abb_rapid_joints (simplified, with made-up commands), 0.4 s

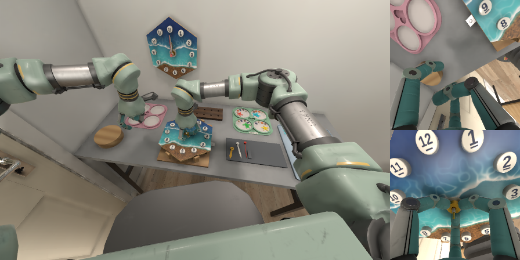R joints 91 16 -101 91 -117 94 22, 502 -32 56, -1 0 -100, -91 -42 0, 18, tips 0 -18 132, 13 8 132, -14 9 132. L joints 105 31 -105 102 -122 106 -85, 520 177 151, 10 17 -98, -49 -85 -19, 46, tips 0 -29 102, 28 -16 147, -28 -16 147. Torso joints 376. Base. Camera 104 -12 557, 64 -10 -76, -15 -99 0
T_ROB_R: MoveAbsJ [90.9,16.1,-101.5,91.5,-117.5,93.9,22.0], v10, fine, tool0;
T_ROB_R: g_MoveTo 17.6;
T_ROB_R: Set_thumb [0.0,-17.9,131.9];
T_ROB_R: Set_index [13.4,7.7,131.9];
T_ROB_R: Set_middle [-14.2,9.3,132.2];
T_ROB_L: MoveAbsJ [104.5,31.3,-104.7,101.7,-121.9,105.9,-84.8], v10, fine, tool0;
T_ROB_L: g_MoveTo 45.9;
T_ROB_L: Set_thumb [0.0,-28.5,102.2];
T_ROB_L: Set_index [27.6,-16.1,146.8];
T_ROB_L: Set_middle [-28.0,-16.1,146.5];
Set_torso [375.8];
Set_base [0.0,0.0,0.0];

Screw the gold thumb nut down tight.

T_ROB_R: MoveAbsJ [86.0,16.4,-94.1,91.3,-126.0,102.1,81.6], v80, fine, tool0;
T_ROB_R: g_MoveTo 3.0;
T_ROB_R: Set_thumb [0.0,-6.1,123.2];
T_ROB_R: Set_index [-1.6,-0.8,119.9];
T_ROB_R: Set_middle [0.8,-2.6,119.2];
T_ROB_L: g_MoveTo 45.8;
T_ROB_L: Set_thumb [0.0,-28.3,101.8];
T_ROB_L: Set_index [27.5,-16.5,146.7];
T_ROB_L: Set_middle [-27.9,-16.9,146.8];
Set_base [0.0,-0.1,0.0];
